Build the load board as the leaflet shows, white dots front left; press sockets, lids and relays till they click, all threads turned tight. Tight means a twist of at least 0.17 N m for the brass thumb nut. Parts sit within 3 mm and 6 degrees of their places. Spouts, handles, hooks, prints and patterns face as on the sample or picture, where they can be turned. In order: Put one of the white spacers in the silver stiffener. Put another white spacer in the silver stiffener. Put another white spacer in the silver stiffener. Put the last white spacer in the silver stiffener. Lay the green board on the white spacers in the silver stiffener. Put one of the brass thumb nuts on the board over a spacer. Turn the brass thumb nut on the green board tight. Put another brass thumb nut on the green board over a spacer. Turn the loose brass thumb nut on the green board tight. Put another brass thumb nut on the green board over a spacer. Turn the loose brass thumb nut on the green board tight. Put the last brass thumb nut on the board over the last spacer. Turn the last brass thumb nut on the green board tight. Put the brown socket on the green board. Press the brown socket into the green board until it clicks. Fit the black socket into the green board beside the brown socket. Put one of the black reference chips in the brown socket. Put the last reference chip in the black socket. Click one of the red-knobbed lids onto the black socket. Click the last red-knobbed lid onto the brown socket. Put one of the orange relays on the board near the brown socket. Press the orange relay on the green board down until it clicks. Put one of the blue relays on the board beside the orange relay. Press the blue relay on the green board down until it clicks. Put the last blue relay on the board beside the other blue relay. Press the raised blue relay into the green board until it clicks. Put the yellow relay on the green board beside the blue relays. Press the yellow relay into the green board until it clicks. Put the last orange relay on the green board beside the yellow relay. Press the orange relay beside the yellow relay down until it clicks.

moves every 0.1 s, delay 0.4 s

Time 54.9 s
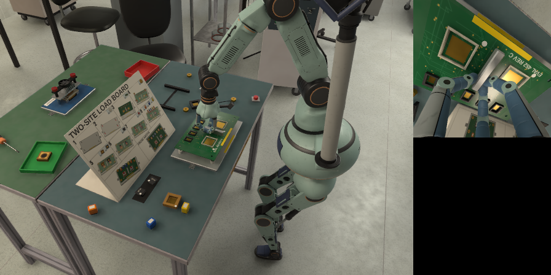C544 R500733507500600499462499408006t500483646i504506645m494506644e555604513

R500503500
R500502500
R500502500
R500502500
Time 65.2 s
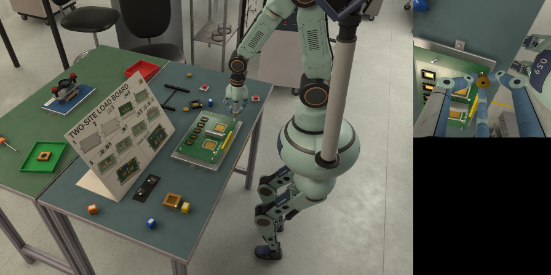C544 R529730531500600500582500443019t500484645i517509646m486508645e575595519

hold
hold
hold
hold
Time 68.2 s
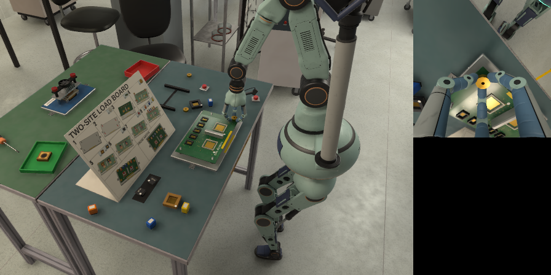C544 R529737531500600500465500406019t500484645i516510645m486508645e568598521

R500501499500557500500
R500502499500558500500
R499502499500558500500t501520489i471484479m526489484
R499501500500557500500
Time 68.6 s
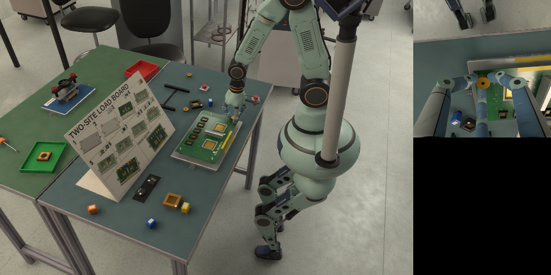C544 R529737531500600500406499467019t500484645i516510645m486508645e568598521

R499501500500558500500
R499502500500558500500t501520489
R498501500500557500500
R498501501500557500500
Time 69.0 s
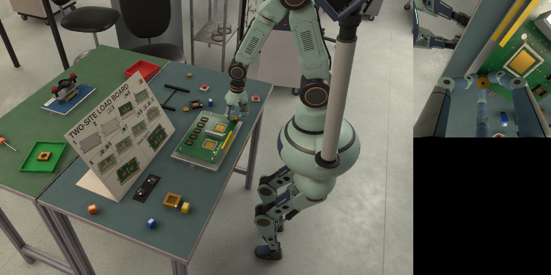C544 R529737531500600500414500550019t500484645i516510645m486508645e568598521

R499502501500557500500t501520489
R499501501500558500500
R499501502500558500500
R499502502500557500500
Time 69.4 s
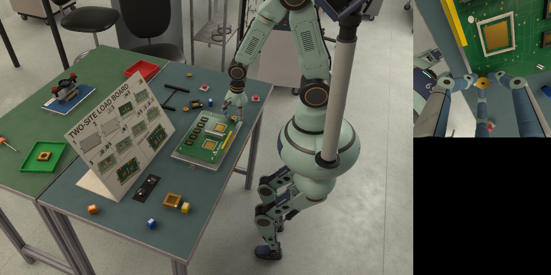C544 R529737531500600500482500598019t500484645i516510645m486508645e568598521

R499502502501557500500t501516492i477487485m520492489
R500501502501558500500t500505498i492495496m507497497
R500501502500550500500t500499500i501500500m500501500
R500502502500509500500t500497500i503501500m498502500
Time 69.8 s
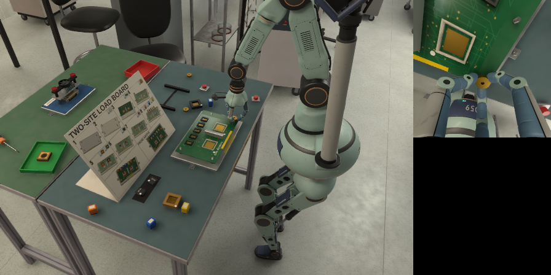C544 R529737531500600499564501577019t500483646i516509645m485508645e568598521

R500502501500466500500t500496500i504502500m498502500
R500501501500446500500
R500500501500443500500i502501500m500501499
R500499500500443500500i499500500
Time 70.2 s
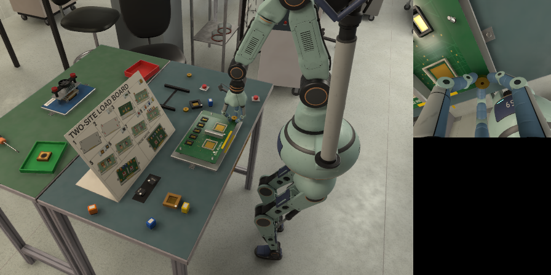C544 R529737531500600500599500516022t500481646i516510645m483508646e568598521

R500499500500442500500i499499500
R500500500500442500500
R500500500500442500500t500499500i501500501m498501501
R500500500500443500500
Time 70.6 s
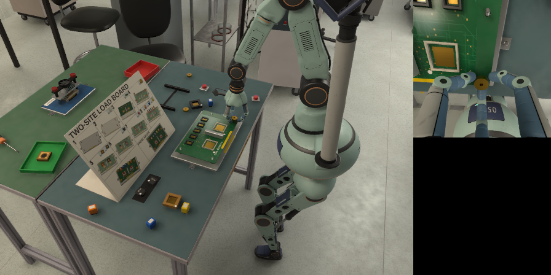C544 R529738531500600500559500581028t500478646i520512645m481510646e568598521

R501500500500443500500t500498500i502501501m498502501
R501500500500442500500
R500500500500442500500
R499500500500442500500m499501500
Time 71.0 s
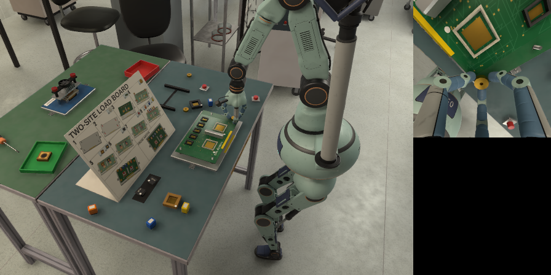C544 R529738531500600500465500594029t500477646i520511646m480511646e568598521

R499500500500442500500
R500500500500442499500
R501500500500443499500
R500499500500443500500
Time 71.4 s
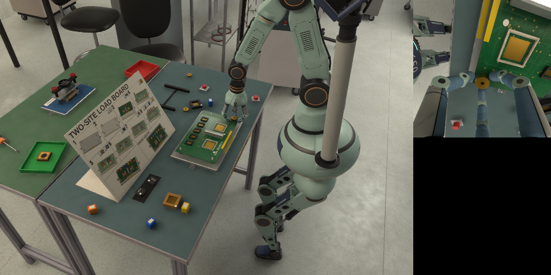C544 R529738531500600500406500533032t500476646i521512646m479512646e568598521

R500499500500443500500
R500500500500442500500
R500500500500441500500
R500500500500442500500
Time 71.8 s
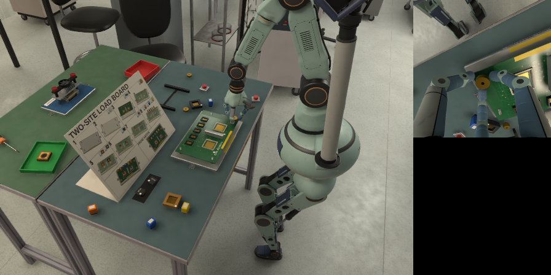C544 R529737531500600500409500458033t500476646i521512646m479513646e568598521

R500500500500443500500
R500500500500443500500
R500500500500443500500t500504500i496498500m504498500
R500500500500443500500
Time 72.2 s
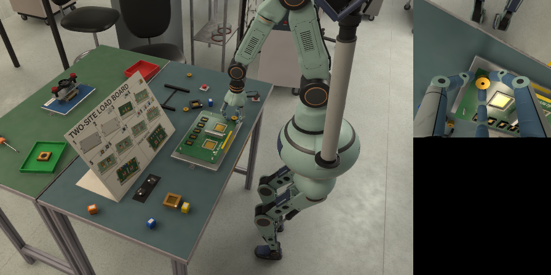C544 R529737531500600500475500403033t500476646i521512646m479513646e568598521

R500500500500446500500m504498500
R500500500500467500500t500504500i496498500m504497500
R501500500500488500500i496498500m500499500
Rt500504501i501500500m499500500
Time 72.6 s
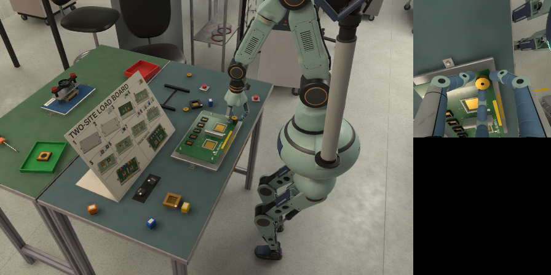C544 R529737531500600500558500419029t500477646i519511646m480512646e568598521

R500500500t500503499i495497498m507497498
R500500500500505500500t500511495i486492492m517491492
R500500500500525500500t500510495
R500500500500546500500t500512494i484491491m518490490
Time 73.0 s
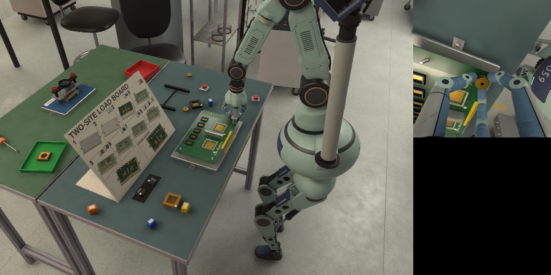C544 R529737531500600500586500449024t500481647i516510647m481510647e568598521

R500500500500556500500t500514492i481490489m520489488
R500500500500558500500t500516491i479488487m522488486
R500500500500557500500t500518490i476487484m524486484
R500500500500557500500t500519489i473485482m526485482
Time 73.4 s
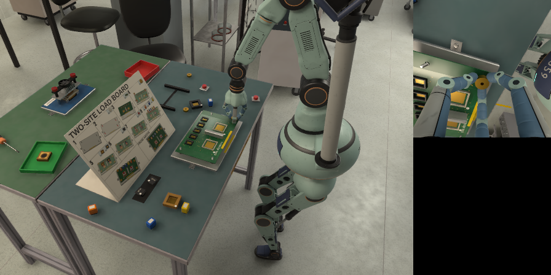C544 R529737531500600500570500428021t500482646i516509646m483509647e568598521

R500499500500558500500t500520488i472485480m527485481
R500499500500558500500m527485482
R500499500500557500500
R500499500500558500500
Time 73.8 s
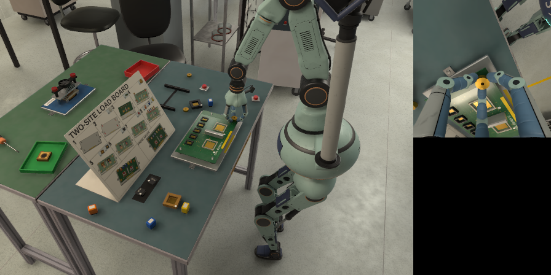C544 R529737531500600500490500401019t500483646i516509646m484509646e568598521

R500499500500558500500
R500499500500557500500
R500499500500558500500
R499499501500558500500
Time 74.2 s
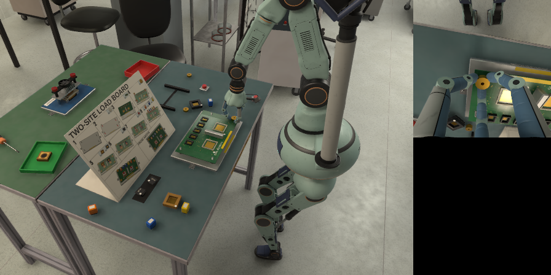C544 R529737531500600500417500445019t500483645i516509646m484508646e568598521

R499499501500557500500m527487482
R500499500500558500500
R500499500500558500500
R500499501500558500500
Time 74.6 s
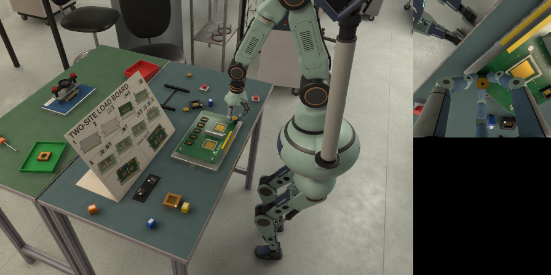C544 R529737531500600500404500530019t500483645i516509646m484508646e568598521

R500499501500558500500m527488483
R500499501500558500500
R500499501500557500500
R500499501500558500500
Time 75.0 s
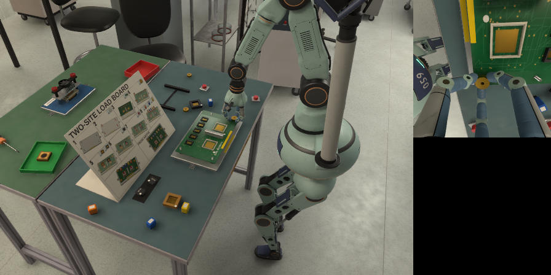C544 R529738531500600500472500596019t500483645i516508646m485507645e568598521

R500499501500559500500
R500499501500558500500t500516492i477489487m521491488
R500499501500558500500t500506498i492496497m508497497
R500499501500550500500t500499500i501500500m499500500
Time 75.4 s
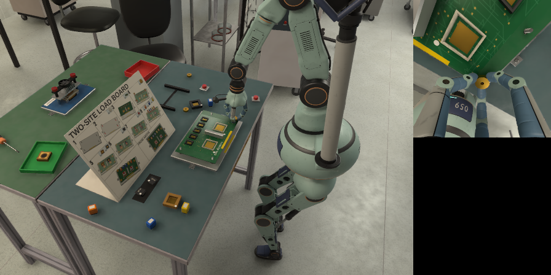C544 R529738531500600499547501589019t500483645i516508646m484508646e568598521

R500500501500509500500t500497500i503501500m498501500
R500500501500466500500t500496499i504502499m497502499
R500500501500446500500
R500500500500442500500t500499500i502501500
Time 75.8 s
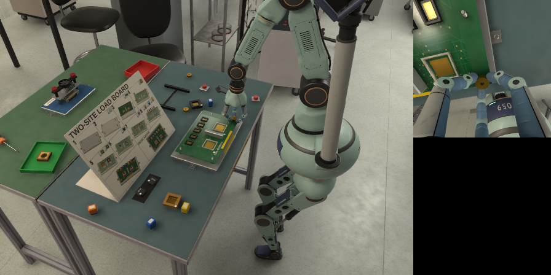C544 R529737531500600499598501521021t500482646i516508646m483508646e568598521

R501500500500442500500t500499500i501501500m499501500
R500500500500443500500t500498501i501502501m499502501
R500500500500443500500m499502501
R500500500500442500500
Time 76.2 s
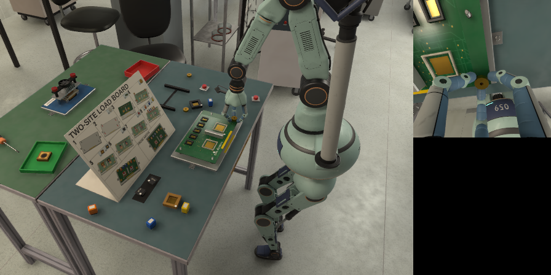C544 R529737531500600499576501565028t500478645i520510645m480510646e568598521

R500499500500442500500
R500499500500443500500
R500500500500443500500
R500500500500442500500t500499500
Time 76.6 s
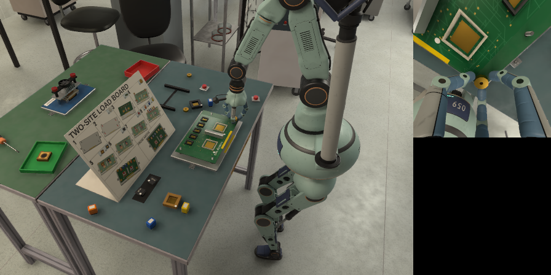C544 R529737531500600500499500600031t500476646i521512646m479512646e568598521

R500500500500443500500
R500500500500443500500
R500500500500443500500
R500500500500442500500
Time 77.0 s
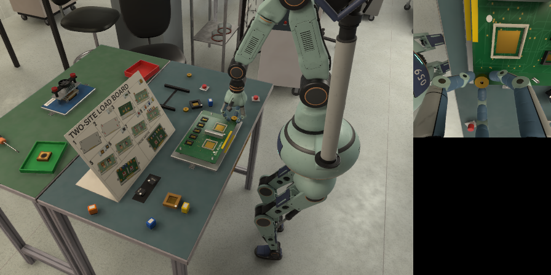C544 R529737531500600500422500563032t500476646i521512646m479512646e568598521

R500500500500443500500
R500500500500442500500
R500500500500443500500
R500500500500443500500
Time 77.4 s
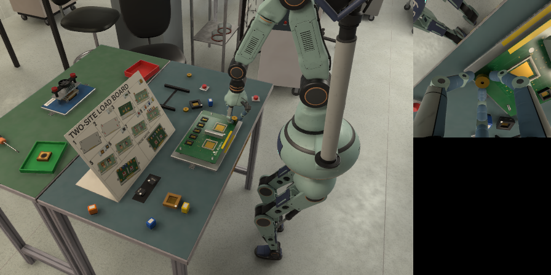C544 R529737531500600500402500481032t500475646i521512646m479512646e568598521

R500500500500442500500
R500500500500442500500
R500500500500442500500
R500500500501443500500t500504500i496498500m504498500
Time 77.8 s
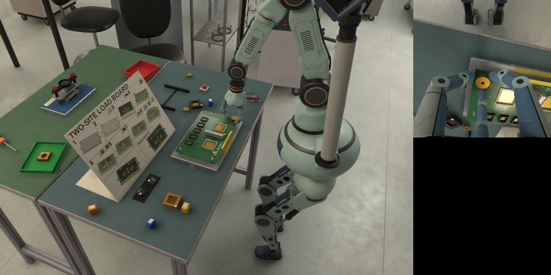C544 R529737531500600499452499412032t500475646i521512646m479512646e568598521

R500500500501443500500
R500499500500447500500t500504500i496498500m504498500
R500499500500467500500t500504500i496498500m504498500
R501500500500489500500t500504500i496498500m501500500
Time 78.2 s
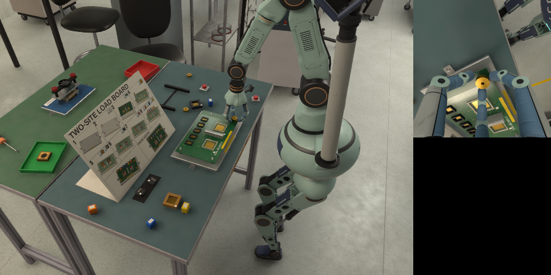C544 R529737531500600499538500407032t500475646i521512646m479512646e568598521

Rt500504501i500499500m500500499
Rt500503499i495497498m507497497
R500500500500504500500t500510495i486491492m517491492
R500500500500524500500t500516491i479487487m524487487
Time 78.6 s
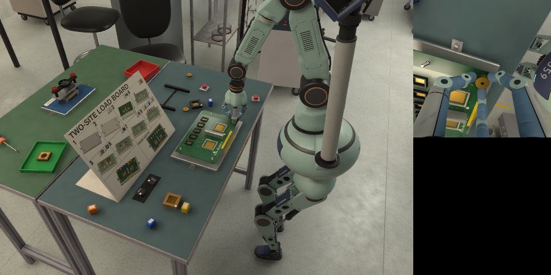C544 R529737531500600500584500446024t500481646i517510647m482510647e568598521

R500500500500546500500i479488487m522487487
R500500501500556500500t500516491i478488486m522487486
R500500501500557500500t500518490i475487484m524486484
R500500500500558500500t500520489i473485481m527484482
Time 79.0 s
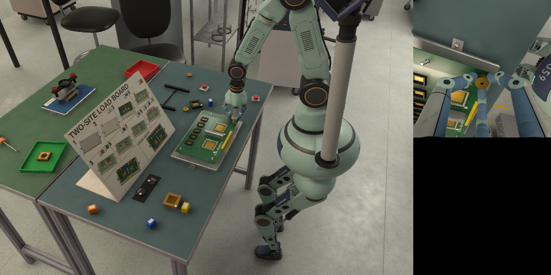C544 R529737531500600500581500441021t500482646i515509646m483510646e568598521

R500500500500558500500t500520488i472484480m528484481
R500500500500558500500
R500499500500557500500
R500499500500557500500
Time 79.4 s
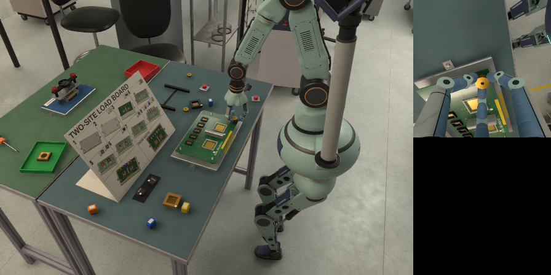C544 R529737531500600500510500400019t500483646i515509646m484509646e568598521

R500500500500558500500
R500500500500557500500
R500499500500557500500
R500499500500558500500
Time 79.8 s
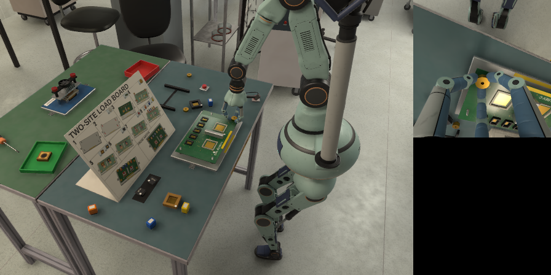C544 R529737531500600500430500429019t500483645i516509646m484508646e568598521

R500500501500557500500
R500500501500557500500i471485480m527487482
R500499500500558500500
R500499500500558500500
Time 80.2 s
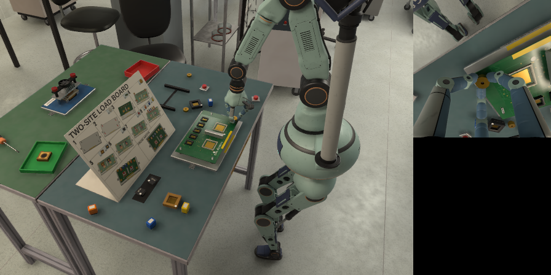C544 R529737531500600500400500509019t500483645i516508646m484507646e568598521

R500500501500557500500
R499500501500557500500
R499499501500557500500
R500499501500558500500
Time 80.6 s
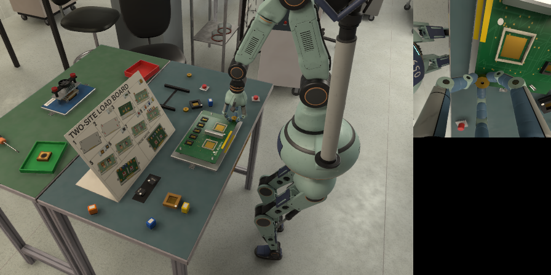C544 R529737531500600500452500588019t500483645i516508646m485507646e568598521

R500500501500558500500
R500500501500557500500
R500499501500557500500t500516492i477489486m521491488
R500499501500557500500t500506498i492496497m508497497
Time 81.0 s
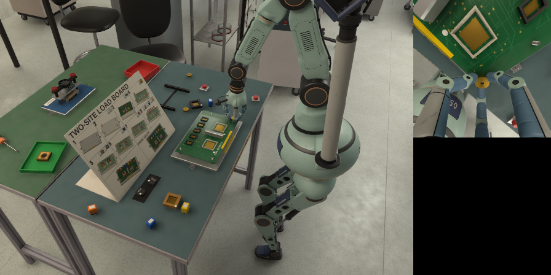C544 R529737531500600500537500593019t500482645i516508646m484507646e568598521

R500500501500550500500t500499500i501500500m499500500
R500500501500509500500t500497500i503501500m498501500
R500500501500466500500t500496500i504502500m497502500
R500500500500446500500
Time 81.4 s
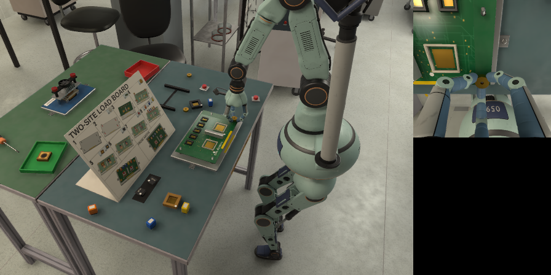C544 R529737531500600500591500542019t500482646i516508646m484507646e568598521

R500500500500443500500m499502499
R500500500500443500500t500499500i502502500m499502500
R500500500500442500500t500499500m499502500
R500500500500442500500t500498500
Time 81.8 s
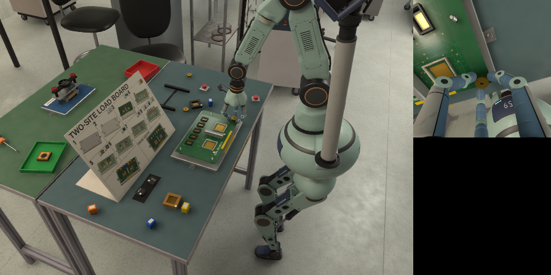C544 R529737531500600500588500548027t500478646i519510646m480509647e568598521

R500500500500443500500i501501500
R500500500500442500500m499501500
R500500500500442500500
R500500500500442500500
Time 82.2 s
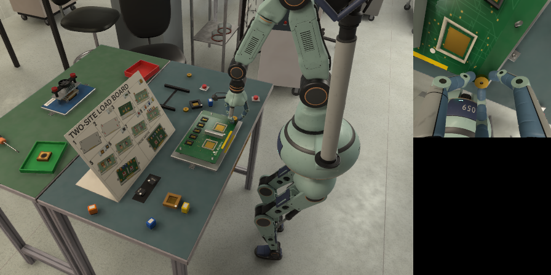C544 R529737531500600500519500598031t500477646i521511647m479511646e568598521

R500500500500443500500
R500500500500443499500
R500500500500442499500
R500500500500442500500
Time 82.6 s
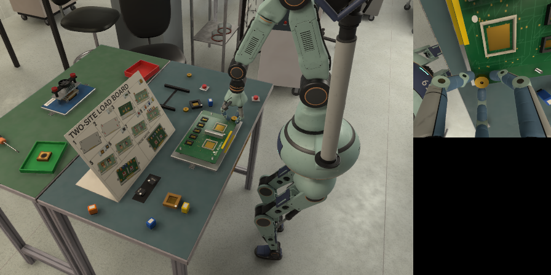C544 R529737531500600500437500577033t500475646i522512647m479512646e568598521

R500500500500443500500
R500500500500443500500
R500500500500442500500
R500500500500443500500
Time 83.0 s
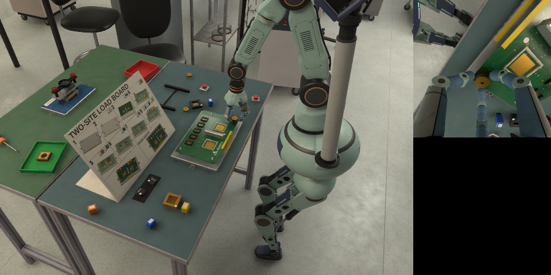C544 R529737531500600500400500501033t500475646i522512647m478512646e568598521

R500500500500442500500
R500500500500442500500
R500500500500443500500
R500500500500442500500
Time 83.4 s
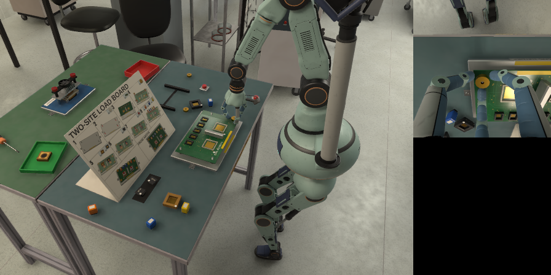C544 R529737531500600500435500424033t500475646i522512647m478512646e568598521

R500500500500442500500t500504500i496498500m504498500
R500500500500443500500
R500500500500446500500i495498500m504498500
R500500500500467500500t500504500i495498500m504498500
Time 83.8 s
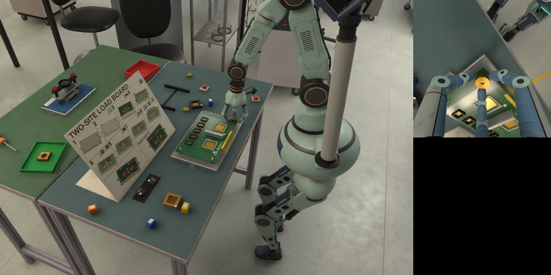C544 R529737531500600500517500402033t500475646i522512647m478512646e568598521

R500500500500489500500t500504500i496498500m500501500
Ri500499500m500501500
R500500500500500500500t500503499i495496498m506497498
R500500500500504500500t500510495i485491491m516491492
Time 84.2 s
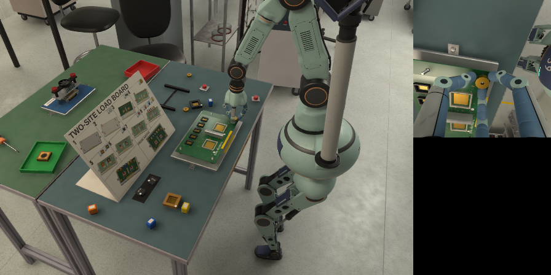C544 R529737531500600500583500444026t500479646i518510647m481510647e568598521

R500500500500524500500i485491492
R500500501500546500500t500512494i483490490m517490491
R500500501500556500500t500513493i480489488m519488489
R500500500500557500500t500515492i478488486m522487487
